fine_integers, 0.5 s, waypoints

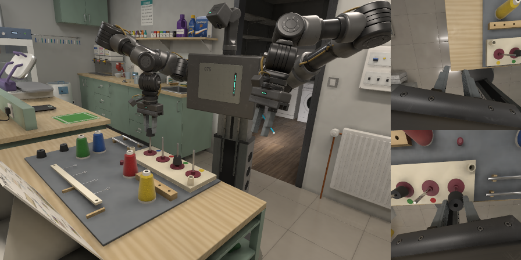R 376 -199 140, 0 0 -100, -3 -100 0, 32. L 472 310 266, 19 -10 -98, -48 -88 0, 30. Base. Camera 1160 506 476, -82 -49 -30, -53 85 4
37595,-19890,13991,31388,-393,-36,3222,47187,31004,26566,29790,-7592,3177,2986,0,0,0

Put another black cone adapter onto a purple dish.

37627,-19903,7197,31406,-374,-23,39,47220,31004,26573,29773,-7615,3193,2986,15,0,0
